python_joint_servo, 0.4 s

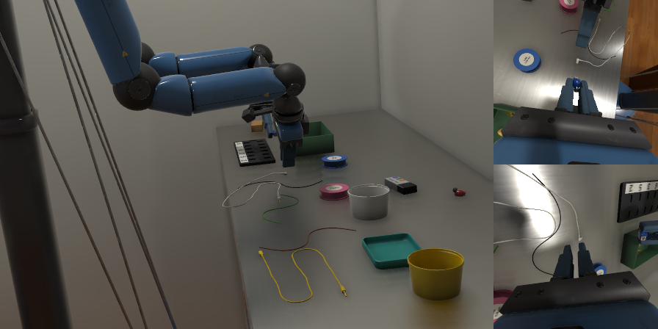R joints -1 7 85 27 -88 7, 491 -108 52, 6 45 -89, 9 88 46, 14. L joints -6 13 79 41 -90 94, 501 25 90, -5 -65 -76, -100 5 2, 14. Torso joints 832. Base. Camera 65 -1629 473, 20 94 -26, 97 -23 -10
right.servo_j([-0.016, 0.118, 1.477, 0.471, -1.528, 0.118])
right.gripper.move(0.014)
left.servo_j([-0.105, 0.223, 1.370, 0.708, -1.568, 1.640])
left.gripper.move(0.014)
torso.move(0.832)
base.move(0.000, 0.000, 0.000)

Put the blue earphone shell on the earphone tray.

right.servo_j([0.040, 0.079, 1.715, 0.475, -1.664, 0.146])
left.servo_j([-0.154, 0.281, 1.372, 0.480, -1.634, 1.710])
left.gripper.move(0.000)
